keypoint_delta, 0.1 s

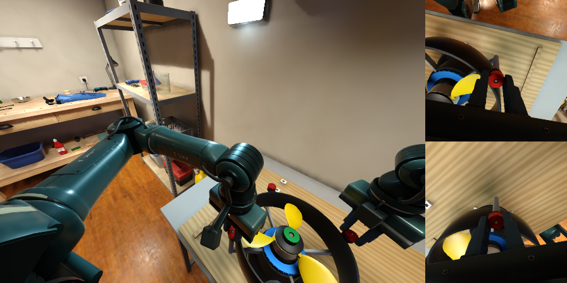R 332 362 164, -2 100 0, 33 1 -94, 22. L 48 364 170, 3 100 0, -67 1 74, 22. Base. Camera 587, 0 54 84, 100 0 0

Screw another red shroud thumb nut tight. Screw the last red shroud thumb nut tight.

R500500500504500493495500507 L500500500507501495493501505
